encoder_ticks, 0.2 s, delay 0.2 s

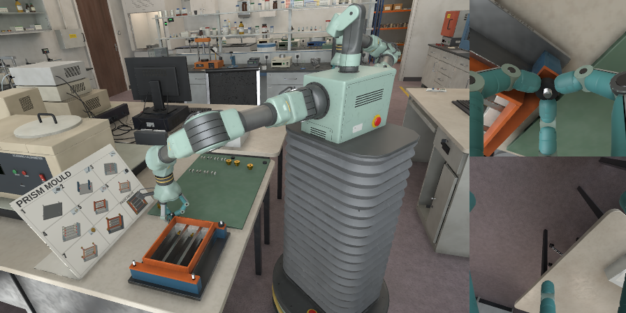R joints 107 66 -65 134 -114 147 153, 284 -299 373, 0 0 -100, 72 70 0, 142, tips 0 -82 147, 71 41 147, -71 41 147. L joints 67 103 -98 97 -107 69 -11, 223 641 63, 0 0 -100, 96 27 0, 17, tips 0 16 132, 15 -8 132, -15 -8 132. Torso joints 350. Base. Camera -598 861 692, 76 -47 -44, -55 -84 -6
3266,2798,1311,3575,750,3725,3793,142,0,-82,147,71,41,147,-71,41,147,2808,3225,932,3149,834,2832,1925,17,0,16,132,15,-8,132,-15,-8,132,350,0,0,2048

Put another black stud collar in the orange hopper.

3266,2797,1311,3575,750,3725,3793,142,0,-82,147,71,41,147,-71,41,147,2807,3222,926,3145,837,2822,1927,2,0,14,131,11,-5,129,-11,-7,130,350,0,0,2048
